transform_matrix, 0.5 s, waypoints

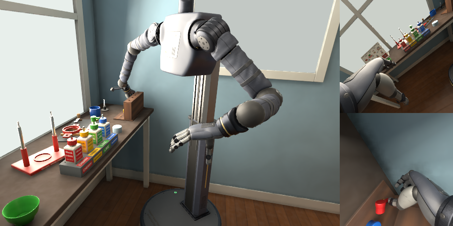R 33 -754 824, -30 18 -94, -51 -86 0, 22, tips 18 20 125, 15 71 125, 6 43 74, -10 40 66, -22 39 59. L 290 431 1015, 18 -19 -96, -65 72 -26, 96, tips 15 12 123, 21 -106 124, 4 -106 125, -13 -107 122, -28 -104 102. Base. Camera 667 908 1362, -49 -81 -33, -86 51 4
right matrix: 0.810 -0.506 -0.296 0.033 -0.475 -0.862 0.175 -0.754 -0.344 -0.001 -0.939 0.824; gripper: 0.022; thumb: 0.018 0.020 0.125; index: 0.015 0.071 0.125; middle: 0.006 0.043 0.074; ring: -0.010 0.040 0.066; little: -0.022 0.039 0.059
left matrix: -0.742 -0.647 0.177 0.290 -0.671 0.716 -0.194 0.431 -0.001 -0.262 -0.965 1.015; gripper: 0.096; thumb: 0.015 0.012 0.123; index: 0.021 -0.106 0.124; middle: 0.004 -0.106 0.125; ring: -0.013 -0.107 0.122; little: -0.028 -0.104 0.102
base: 0.000 0.000 0.000

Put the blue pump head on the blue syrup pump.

right matrix: 0.668 -0.640 -0.381 0.052 -0.554 -0.769 0.320 -0.718 -0.497 -0.003 -0.868 0.850; gripper: 0.021; thumb: 0.016 0.022 0.124; little: -0.021 0.039 0.059
left matrix: -0.742 -0.647 0.177 0.291 -0.671 0.716 -0.194 0.431 -0.001 -0.262 -0.965 1.015
